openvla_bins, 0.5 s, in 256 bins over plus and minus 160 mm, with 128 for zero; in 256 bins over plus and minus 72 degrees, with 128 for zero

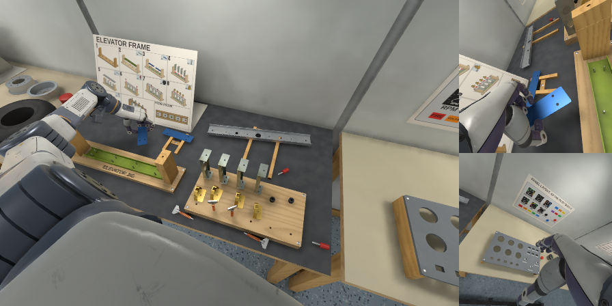R 580 130 79, 0 62 79, 56 -65 51, 96, tips 15 -12 123, 21 106 124, 4 106 125, -13 107 122, -28 104 102. L -363 -87 846, 1 62 79, -97 20 -15, 21, tips 17 -22 107, 17 -70 108, 6 -45 64, -10 -42 57, -22 -41 52. Base. Camera 699, 0 -62 -79

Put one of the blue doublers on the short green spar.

128 128 128 128 128 128 255 128 128 128 128 128 128 128 128 128 128 128 128 128 128 128 48 151 121 128 97 87 14 128 128 128 128 128 128 128 128 128 128 128 128 128 128 128 128 128 128
